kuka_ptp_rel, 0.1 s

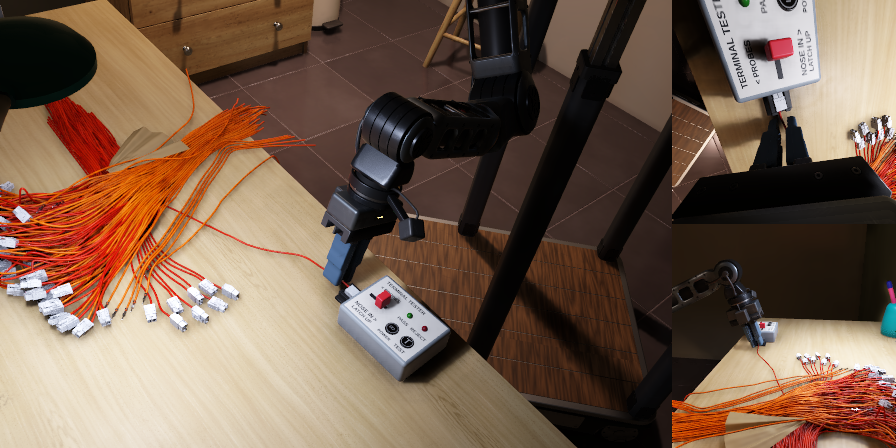R joints -126 35 60 100 -33 -96 95, 407 568 23, 19 26 -95, 61 72 32, 12. Torso joints 304. Camera 388 1179 697, 4 -72 -69, -98 -15 10

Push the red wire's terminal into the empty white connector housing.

PTP_REL {A1 -0.04, A2 -0.19, A3 1.85, A4 1.14, A5 4.25, A6 -0.18, A7 -0.87}
